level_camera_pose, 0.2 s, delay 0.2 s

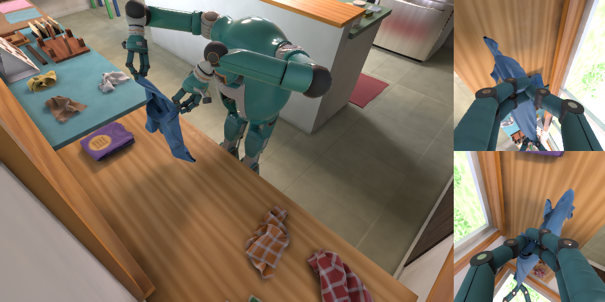R -347 589 926, -3 83 -55, 49 50 71, 0, tips 0 -12 145, 12 3 146, -12 2 146. L -162 590 729, -55 83 -1, -69 -47 -55, 0, tips 0 3 142, 12 -6 145, -12 -5 145. Base. Camera 1761, 0 74 67, 100 0 0
R413647481497583445549550571000t500500500i500500500m500500500 L460647432445583499431453445000t500500500i500500500m500500500 B500500500

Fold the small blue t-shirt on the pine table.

R414640480490576435548561563001t500528483i500479488m500479487 L459640432442581494433449446000t500480487i500519490m500518490
